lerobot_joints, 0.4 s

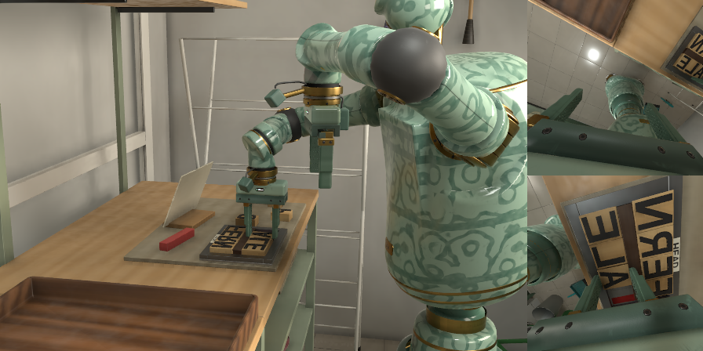R joints 81 37 -84 117 111 -114 40, 418 -131 45, 0 -2 -100, 97 -24 0, 50. L joints 133 51 -97 135 -97 108 -133, 332 185 254, 0 0 -100, 0 -100 0, 110. Torso joints 279. Camera 485 1246 494, -5 -97 -22, -100 5 0
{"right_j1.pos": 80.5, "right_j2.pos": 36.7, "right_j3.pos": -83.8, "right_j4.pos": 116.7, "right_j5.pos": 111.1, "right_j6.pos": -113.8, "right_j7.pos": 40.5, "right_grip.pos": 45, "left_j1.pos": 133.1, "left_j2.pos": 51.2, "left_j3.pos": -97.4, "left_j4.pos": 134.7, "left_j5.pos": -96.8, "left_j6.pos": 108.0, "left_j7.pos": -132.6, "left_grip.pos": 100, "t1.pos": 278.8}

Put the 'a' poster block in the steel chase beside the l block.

{"right_j1.pos": 80.5, "right_j2.pos": 36.6, "right_j3.pos": -83.8, "right_j4.pos": 116.5, "right_j5.pos": 111.1, "right_j6.pos": -113.8, "right_j7.pos": 40.3, "right_grip.pos": 59, "left_j1.pos": 133.1, "left_j2.pos": 51.2, "left_j3.pos": -97.4, "left_j4.pos": 134.7, "left_j5.pos": -96.8, "left_j6.pos": 108.0, "left_j7.pos": -132.6, "left_grip.pos": 100, "t1.pos": 278.8}
